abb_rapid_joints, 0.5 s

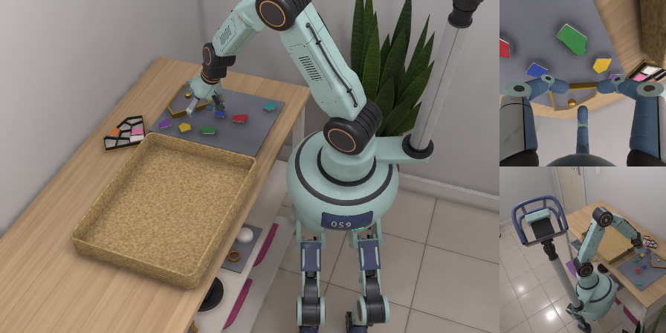R joints 124 29 120 35 15 -65, -323 -435 85, -22 -34 -91, 4 -94 34, 46, tips 0 -31 132, 27 15 132, -27 15 132. Torso joints 183. Base. Camera 1107 -228 1241, -71 -3 -71, 0 100 -4
MoveAbsJ [124.4,28.8,120.3,35.2,15.4,-65.2], vmax, fine, tool0;
g_MoveTo 45.8;
Set_thumb [0.0,-30.7,132.4];
Set_index [26.8,15.4,132.2];
Set_middle [-26.9,15.4,132.5];
Set_torso [183.1];
Set_base [0.0,0.0,0.0];

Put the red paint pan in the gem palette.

MoveAbsJ [134.3,25.1,128.2,21.5,21.1,-57.5], vmax, fine, tool0;
Set_thumb [0.0,-29.8,132.4];
Set_index [26.6,15.6,132.0];
Set_middle [-26.8,15.7,132.3];
Set_base [-0.1,-0.1,0.0];
